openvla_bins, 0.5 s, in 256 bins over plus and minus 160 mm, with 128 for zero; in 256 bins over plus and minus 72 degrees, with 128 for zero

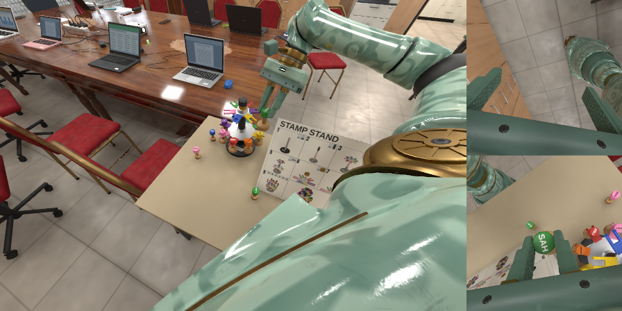R 95 -127 472, -37 81 45, -70 -57 44, 26. L -476 285 -82, 0 61 79, 80 -47 36, 110. Base. Head -37 53. Camera 1421, 0 -61 -80

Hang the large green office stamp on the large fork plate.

154 80 194 128 150 157 37 128 128 128 128 128 128 255 128 128 128 128 128
